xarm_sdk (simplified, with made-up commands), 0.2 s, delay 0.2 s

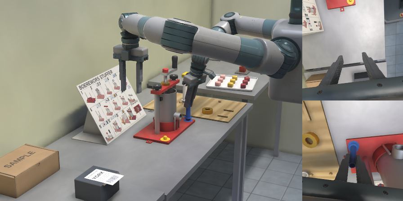R 561 -151 88, 25 -7 -97, 28 96 0, 18. L 598 370 313, 0 0 -100, -100 3 0, 57. Camera -261 1982 884, 41 -85 -32, -90 -43 0
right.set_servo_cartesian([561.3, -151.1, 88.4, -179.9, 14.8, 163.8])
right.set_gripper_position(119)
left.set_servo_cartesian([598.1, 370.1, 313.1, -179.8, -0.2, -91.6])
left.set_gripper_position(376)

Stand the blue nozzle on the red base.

right.set_servo_cartesian([561.4, -150.9, 85.1, -179.9, 14.9, 163.7])
right.set_gripper_position(0)
left.set_servo_cartesian([598.2, 369.9, 313.1, -179.8, -0.2, -91.6])
